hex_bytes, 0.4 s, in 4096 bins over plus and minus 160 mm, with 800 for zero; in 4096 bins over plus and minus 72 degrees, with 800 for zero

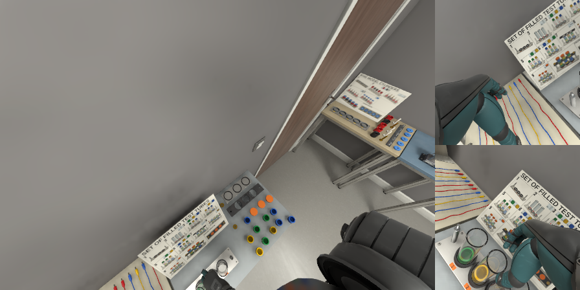R -23 895 -145, 0 100 0, -84 0 55, 49, tips 14 14 124, 24 78 126, 7 79 125, -10 41 60. L -247 814 -354, 0 100 0, 59 0 -81, 96, tips 15 12 123, 21 -106 124, 4 -106 125, -13 -107 122. Base. Camera 1057, 0 83 56, 100 0 0

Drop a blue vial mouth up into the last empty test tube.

3FA79A7E78028038B97B28008008008008008008008008008017F782C800800800800800800000800800800800800800800800800800800800800800800
